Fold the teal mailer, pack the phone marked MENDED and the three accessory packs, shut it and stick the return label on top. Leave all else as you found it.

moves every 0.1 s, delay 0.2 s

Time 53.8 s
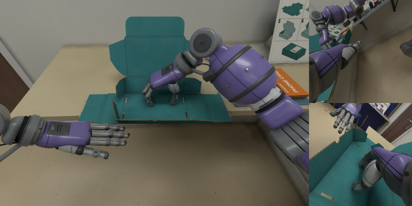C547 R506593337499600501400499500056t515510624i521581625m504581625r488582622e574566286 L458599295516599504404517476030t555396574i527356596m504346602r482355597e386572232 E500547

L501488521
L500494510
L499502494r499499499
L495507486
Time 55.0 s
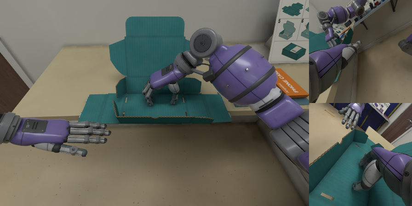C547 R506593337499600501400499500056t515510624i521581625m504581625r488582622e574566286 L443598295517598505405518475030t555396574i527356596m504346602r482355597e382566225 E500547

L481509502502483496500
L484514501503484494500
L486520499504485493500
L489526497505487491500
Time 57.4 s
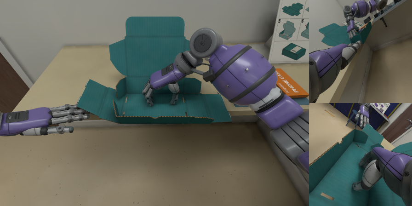C547 R506593337499600501400499500056t515510624i521581625m504581625r488582622e574566286 L432596309528595514415531458029t555396574i526356596m505348604r482355597e386573222 E500547

L518468527498514504500m499498497
L522472530499512504500i498501500m500496495
L525478530499509504500i499500500m500496495
L527483529500507504500
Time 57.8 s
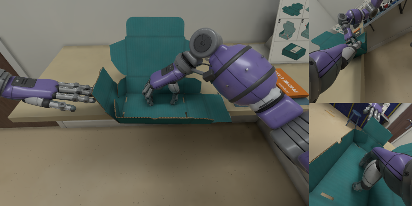C547 R506593337499600501400499500056t515510624i521581625m504581625r488582622e574566286 L437583318522597505405523477029t555396574i527356597m504348604r482355597e385565244 E500547

L527487527500506503500
L526493526500505503500
L525499525500504502500m500499499
L525505522500503503500
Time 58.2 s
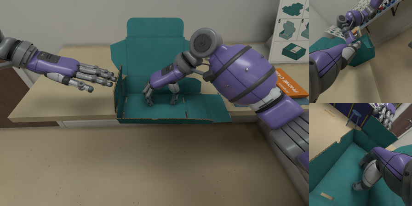C547 R506593337499600501400499500056t515510624i521581625m504581625r488582622e574566286 L449576330517599502402517488030t555396574i527356597m504346600r482355597e397563268 E500547

L524509518500502504500
L520514512500501505500
L516517506500501505500
L510520503500500505500m498501501
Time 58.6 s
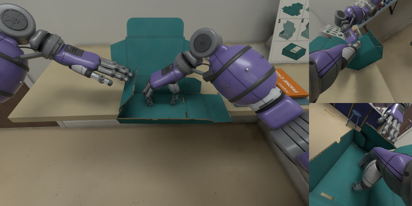C547 R506593337499600501400499500056t515510624i521581625m504581625r488582622e574566286 L458579337512599501401512491031t555396574i527356597m506344599r482355597e406563276 E500547

L505521502
L499516501
L494510501499499502500i500499499m497503504
Lm496504506
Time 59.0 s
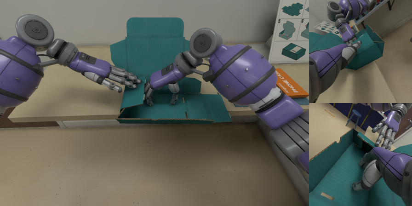C547 R506593337499600501400499500056t515510624i521581625m504581625r488582622e574566286 L461585338509600501401509492033t555396574i527355596m506342595r482354597e407565276 E500547

Lm496505508
Rt500501501 L497504501m496507509r500503503
Li500502502m496507510
Lm496509512r500503503
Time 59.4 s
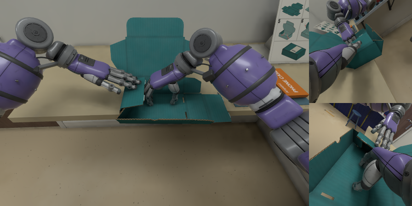C547 R505593337499600501400499500056t515510624i521581625m504582625r488582622e574566286 L460585338509600501401509492034t555396574i527354594m506340594r482353595e407566276 E500547

Li501502502r501503504
Rt500502500 Li501504503m496511513
Ri500499500m500499500 Li500504504m496511513
Lr501503503
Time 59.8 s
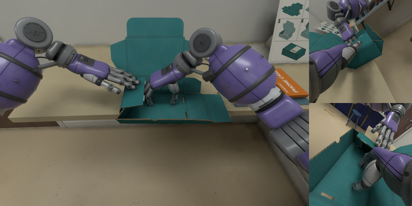C547 R506593337500600501400500500056t515511624i521581625m504582625r488582622e574566286 L460585338509600502401510492033t555396574i527355595m505342596r482354597e407566276 E500547

Li500501501m497511512
R501512499t500503500i500497500m500497500r500498500 Li500501502m497512513
R502505499t500510500i500494500m500495500
R502495499t501518499i500489500m500493500r500497500 Li500502502m497513513
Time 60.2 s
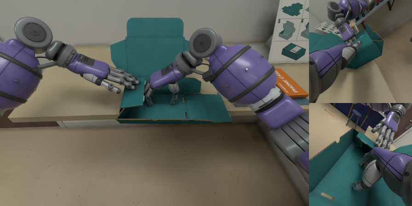C547 R505593337500600501400500500056t515510624i521581625m504581625r488582622e574566286 L460585338510599502401510492031t555396574i527357597m504343598r483356598e407566276 E500547

R505480499t502527496i500483498m500492499 L497506501m497514514
R507466498t500497501i500502501m500501501 Li499502502m497515515
R507459495m500504501 Li499503503m498515514r500501501
R502461493500499500500t499485502 Lm498516515r499501501
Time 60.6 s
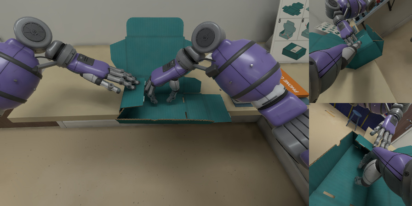C547 R507587336500600500400500500025t516531622i521568624m504574624r488579622e574565286 L460585338510599502401510492030t555396574i527358597m504345599r483356598e407566275 E500547

R499475495i500503500
Lm498516514r499499499
Li499501502m499516515
L500501501500500500500
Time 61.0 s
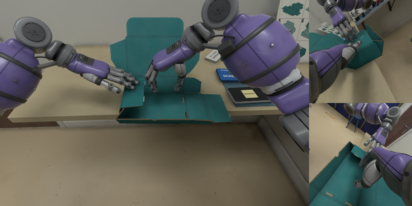C547 R508575334500600501400500500048t515515625i521578626m504578625r488579622e576559289 L460585338510599502401511492029t555396574i527359599m503346601r482357599e407566275 E500547

Li499500501m499515514r500499499
Li500498498m499514513
R500500500 Li501497497m499512510
Lm499511510
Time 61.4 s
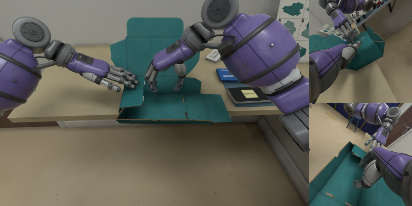C547 R508575334500600500400500499048t515515624i521578626m504578625r488579622e576559289 L461584338513599502401513493027t555396574i526359600m503350605r482355597e407566275 E500547

Lm499510510
R496495495503495499500 Lm500509509
R491489488506489497500
R486487483508485497500 Li500500499m500510509
R486492482507484497500
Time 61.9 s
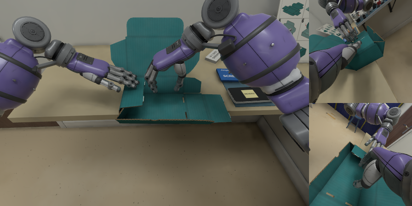C547 R508574333500600502400500497048t515515624i521578626m504578625r488579622e576559289 L461584338513599502401513493028t555396574i527356597m504349605r482355597e407566275 E500547

R486495482507483497500
R486496482508483496500 Lm500509508
R485496482508483496500 Lm500508507
R486496483507483497500 Li500500501m500507507
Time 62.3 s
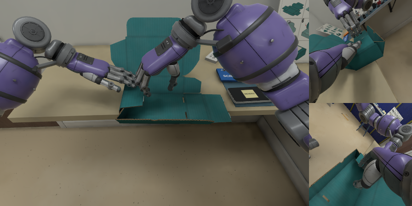C547 R501570325503599515404508472048t515515624i521578626m504578625r488579622e572556291 L461584338513599502401513492028t555396574i527357596m504349605r482355597e407566275 E500547

R486497483507483497500 Lm500507506
R486497483507483496500 Lm500506506
R487497484507484496500
R488498486507484496500e491490506
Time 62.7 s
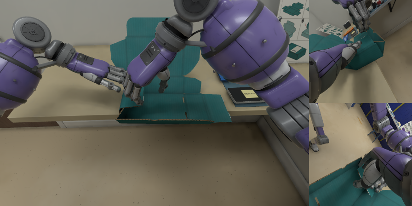C547 R496568319503597526413515454048t515515624i521578626m504578625r488579622e569555293 L461584338512599502401513492029t555396574i527356597m504348604r482355597e407566275 E500547

R488499489506483495500e494484507 Li500500499m499506506
R489501492505483494500e491483507
R491503495504483494500 Li500500499
R492504496504483493500e488488505
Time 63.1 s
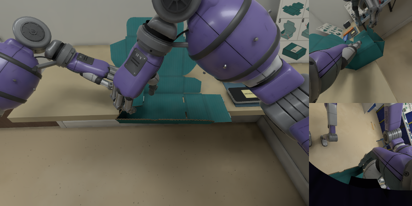C547 R490567313502593537430528435048t515515624i521578626m504578625r488579622e564549296 L461584338512599502401512492029t555396574i527357597m504348603r482355597e407566275 E500547

R493504498504484493500e489482506 Lm500505506
R493505499504484492500e490478506 Lm500505505
R493506500503484492500e490479505
R493506500503484492500e489479504
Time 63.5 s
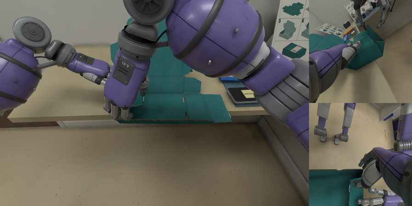C547 R487568312502590543450538422048t515515624i521578626m504578625r488579622e559543298 L461584338512599502401512492029t555396574i527357596m504347603r482355597e407566275 E500547

R494506500503484492500e490480503
R494506501504483492500e487479503 Lm500505505
R494509501504484492500e488481502
R494513502503484492500e487488501
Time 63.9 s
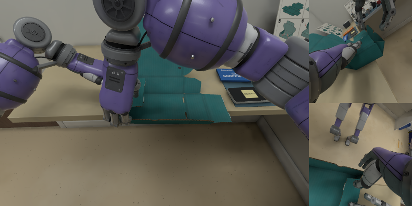C547 R485571312502588547472546416048t515515624i521578626m504578625r488579622e556536299 L461584338512599502401512492029t555396574i527357596m504347603r482355597e407566275 E500547

R496516504502489494500e488498501
R498516506e496506500
R499512509500499500500e499506500
R500507513 Lm499505506
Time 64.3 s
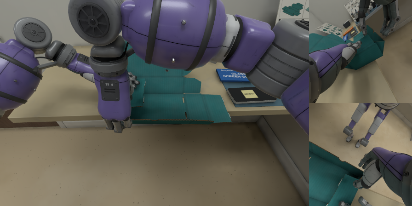C547 R483576313501586551495551414048t515515624i521578626m504578625r488579622e550531300 L461585338512599502401512492029t555396574i527357596m504347602r482355597e407566275 E500547

R500506513498500500500
R500508510496500500500 Lm500505506
R500507506496500500500 Lm502505505
Rm500499500
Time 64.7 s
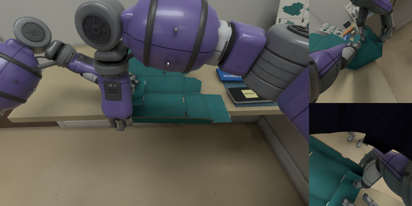C547 R482580318501587550496550413049t515515624i521579626m504579626r488579622e549534300 L461584338512599502401512492029t555396574i527357596m502347602r482355597e407566275 E500547

Lm503504504
Rt500501500 Lm504504504
Rm501498499 L499501500
Ri501499499 L496494501500501501500m504503504
L491484503500502500500
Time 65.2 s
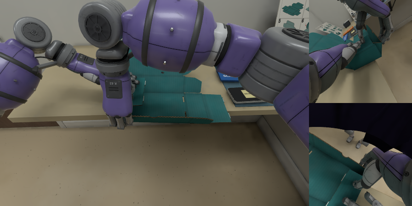C547 R482580319500588548496548412050t515514624i521579626m504579626r488579622e549534300 L461584338511599502401512492029t555396574i527357596m502347603r482355597e407566275 E500547

Rt500502500m500499500 L485480505500503499500
L480483505500503500500m499498497
Rt500503500i499500500 L469488505500503501500m498497496
L457492506500503502500m498497496
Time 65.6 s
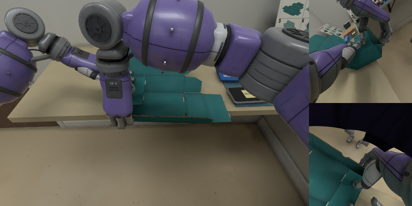C547 R482580319500588548496548412050t515514624i522578625m505578625r488579622e549534300 L456579339512599502401512495028t555396574i527357596m506350606r482355597e406562277 E500547

Rt500504500m499499500 L449494507500504502500m499498498
L445494507500504503500
Rm499500500 L447494507500504503500
Rt501505500 L452495506500503503500e493474504
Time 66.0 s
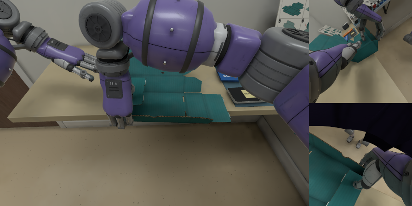C547 R482580319500588548496548412050t515514624i521578625m504578625r488579622e549534300 L441576341510599502401510499029t555396574i527357596m504347602r482355597e403557277 E500547

L467497504e494478503
Ri500500501 L484498502e496488501
Rm501499501 L497500501500501501500
Rt501505500
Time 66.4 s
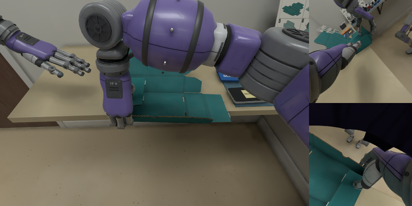C547 R482580319501588548496548412050t515514624i521579625m503579625r488579622e549534300 L422573344508600501400508503030t555396574i527357596m504347602r482355597e401547279 E500547

Rt501506500m501499500
hold
hold
Rt501506500 L501500500
hold
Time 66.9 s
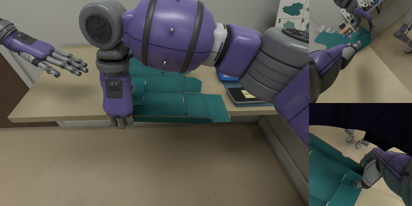C547 R482580319500588548496548412050t515514624i521579626m504579626r488579622e549534300 L421573344507600501400507504030t555396574i527357596m504347602r482355597e401547279 E500547

Rt501507500
hold
Rm499499500
hold
Lt501501500i500500501
Rm500499499 Lt513511507i499506508m500504504r500501501
Lt523538524i497514515m500516513r502508508
Lt509568541i495530523m500530518r503520517
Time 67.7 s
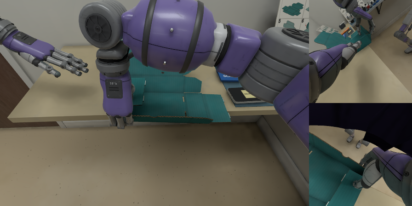C547 R482580319500588548496548412049t515515625i521579626m504579626r488579622e549534300 L422573343507600501400507504030t555396574i527356596m504347602r482355597e401547279 E500547

Lt471588544i495530520m500531516r504527519
Rt501507500 Lt442580526m500528510r504527515
Rt501508499i501499499 Lt450551508i499510505m500518505r502518507
Lt476525498r501510503
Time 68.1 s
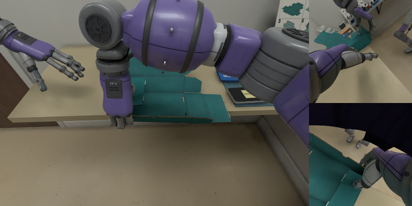C547 R482580319501588548496548412049t515515625i521579626m504579625r488579622e549534300 L422573343507600501400507504066t568460616i522384619m504375620r485374614e401547279 E500547

Rm501498500 Lt489509498
Ri500499500 L502500501498498499500t495502499i500502500m500503500r500503501
L506500504493494498500
L509501506489489496500t499497501i500501500m500504500r500503500
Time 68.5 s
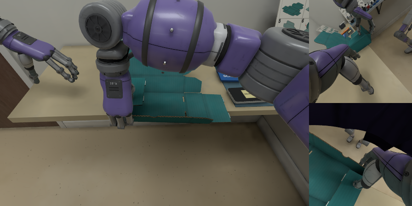C547 R482580319501588548496548412049t515515624i522579625m504579625r488579622e549534300 L422573343507600501400507504096t519511623i521395625m504393625r487393621e401547279 E500547

L511501507487487495500i500498499m500502500r500502500
L511501507487487495500t499497501i500498499m500503500r500503500
L511501507487487495500t500494501m500501500
Ri499499501 L511501507487487496500t500499500i500495498r500501500
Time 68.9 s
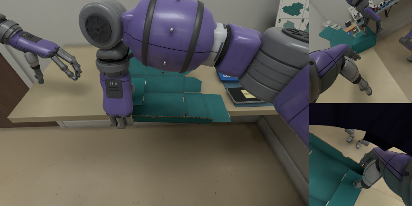C547 R482580319501588548496548412049t515515624i521579625m504578625r488579622e549534300 L425573345512599489401511490096t515510624i521401626m504397625r487396621e404546282 E500547

Rm499499500 L511501507486487495500t500499500i500498499m500501500r500502500
L511501507487487495500t500493502i500499500m500504501r500504500
L510502507487487495500t500498500i501497499m500503500
L510502507487487496500t500497500i501497499m500505500r500504500
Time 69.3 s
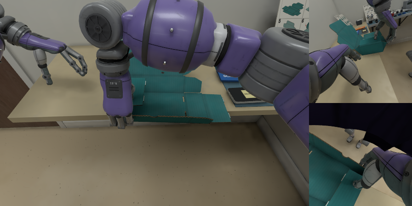C547 R482580319501588548496548412049t515515624i521578626m504578625r488579622e549534300 L430574347523594473406514469092t515507624i520402627m504398625r487398621e409545286 E500547

Rt500508499 L511502507487488496500t500501499
Ri500499499 L511502507487487495500t500498499m499504500r500503500
L510502506487487495500i500497498
Rm501499500 L510502506487487495500t500497500i500500498m500503500r500503500
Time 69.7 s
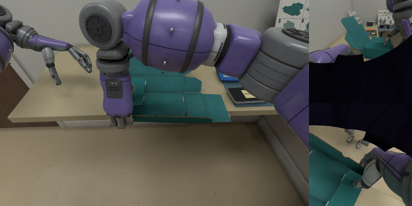C547 R482580319501588548496548412048t515515624i521578626m504578625r488579622e549534300 L435574349535586461414512450084t515502625i521404627m505403625r488403621e413544288 E500547

L510502506487487495500t500496501i500495499
Ri501499500 L510502506487487495500t499500500i500493498m500501500r500501500
L510502506487487495500t499498500i500500499m500502500r500502500
L511502506487487495500i500509500m500504500r500504500
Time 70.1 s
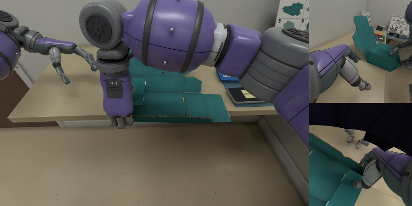C547 R482580319501588548496548412048t515515624i521578625m504579625r488579622e549534300 L440574351548575454426507433080t516499625i521403626m504406625r488406621e414546289 E500547

L511502505487487495500t500497500
L510502505487487495500t500497500i500504498m500504500r500504500
L510502505487487495500
L511502505487487495500t500497500i500503500m500503500r500503500
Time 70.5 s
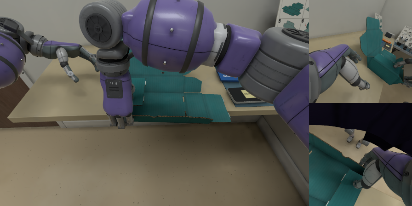C547 R482580319501588548496548412048t515515624i521578625m504579625r488579622e549534300 L445574354563560451442496419073t515497625i521409626m504410625r488410621e414552287 E500547

Rt500508500i499499500 L510503505487488495500t500497500i500505500e494511492
Rm499499500 L510503505487487495500t500497500i500503500r500503500e493511491
L510502504486487495500t500502500i500499500r500501500
L511502504487487495500t500497500i500504500m500504500r500503500
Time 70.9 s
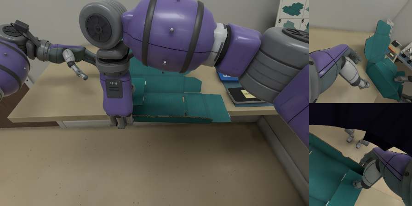C547 R482580319500588548496548412048t515515624i521578625m504578625r488579622e549534300 L450574356576546454456483412066t515493625i521412626m504413625r488413621e412557284 E500547

L511502504487487495500
L511502504487487495500t500497500i500504500m500505500r500504500
L511502504486487495500t500497500i500504500
L511503504487487495500t500497500i500504500m500503500r500504500
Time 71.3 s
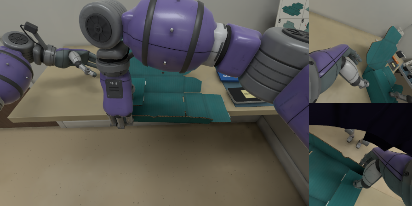C547 R482580319501588548496548412048t515515625i521578625m503578625r488579622e549534300 L454575357585534460470471409061t515492625i521415626m504416625r488416621e410561281 E500547

Rt500507499m501499500 L511502504487487495500t500497500i500504500r500502500
L509502504488488495500t500497500
Ri501499501 L506501502t500496500i500503500m500502500
L502501501t500500499i500501500m500501500
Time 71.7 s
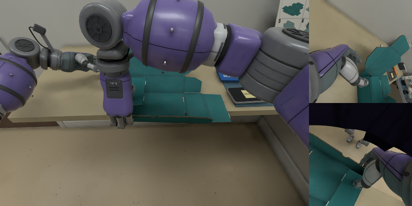C547 R482580319501588548496548412048t515515625i521578625m504578625r488579622e549534300 L459575359593522472484455412054t515488625i521420626m504420625r488420621e409565277 E500547

Ri501499500 L500500501500500500500t500499500i500499500
Li500499500m500499500
Rm500499499 L500500500
L504501500500501500500
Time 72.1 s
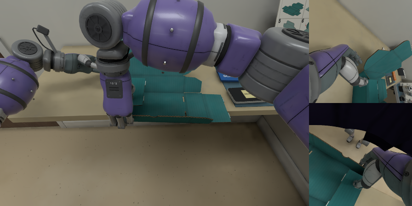C547 R482580319501588548496548412048t515515624i522578626m504578625r488579622e549534300 L461575360596517476488450414050t515486624i521421626m504421625r488420621e408566276 E500547

R499502503499502500500t501507499 L513501499500504500500
R499501504499503500500i499499500 L524501499501508500500
L529501499502510500500
L529501498502510500500
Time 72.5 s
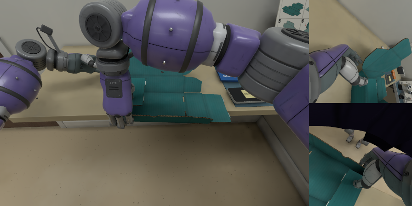C547 R482580320501588548494548412047t515516624i522579626m504579625r488579622e548534300 L464575360595517473484450415050t515486625i521421626m504420625r488420621e410567277 E500547

R500502501m500498500 L524501497502508500500
Rt501504500 L517500494503506499500
Ri500498499r500500499 L510500489505504498500
R500501501 L506500484507502497500
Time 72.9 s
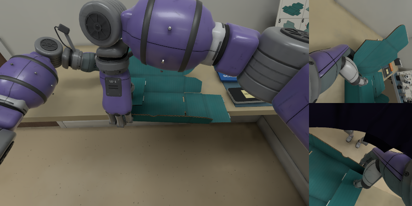C547 R482580320502588548494548412046t515518624i521579626m504579625r488579622e548534300 L475575358590518461473454416051t515485625i521420626m504420625r488420621e417566282 E500547

R499501503t500503500m499498500 L504500483508501496500m500501500
R499502506498501500500t501502500 L503501485507502496500r500501500
R499501507t502500500r500500501 L501501492
R499501508t502499500 L501501496502501499500e496501497
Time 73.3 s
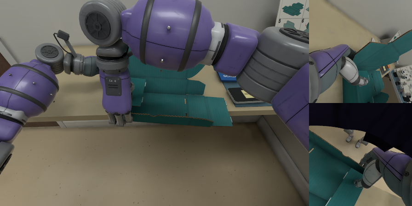C547 R482580321502588547494547412044t514519624i521578625m504578625r488579621e548534300 L477575352590518461469463412051t515486625i521420626m504419626r488419621e415571278 E500547

R498502508499500500500t502498501m500500501 L501501496502501499500
R497503507t501497501i499499501 L501501494503501498500m500501500r500502500
R498502505t501497501
Rm501500500 Lr499504500
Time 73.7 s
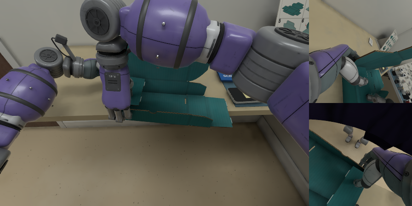C547 R481580324502589546493546411045t516518624i521578625m503578626r488579622e546534300 L478575350590518460467468411050t515486625i521421626m504420626r488418621e413572275 E500547

Rt500498500i500499500
Lr499505500
Rt499498500 L501502499m500501499
Rm500500499 L502507500501500501500r500506500
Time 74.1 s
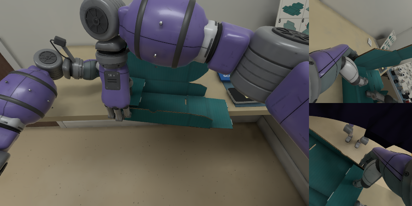C547 R481580324502589545493545411047t516516625i520578626m504578626r488579622e545534300 L478575349590518460467469411051t515486625i521421626m504420626r487418621e413573274 E500547

L502512500502499501500
Ri501499500 L503514501502499501500m499501500r500506500
Ri501499499 L503513501502500501500
L505511500502500500500m500500501
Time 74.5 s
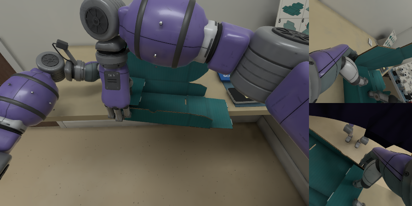C547 R481580324502589546493546411048t516515625i521578626m504578625r488579622e545534300 L478578350590520461468472410050t515486625i521421626m504421625r488420622e413574274 E500547

R500504501t499498500 L505508499r499503500
R501508503497500498500 L504506498t497499499r499502500
R501512505493500497500
R499514506490500498500t499500500 L502504499500500500500t495499500r500501500
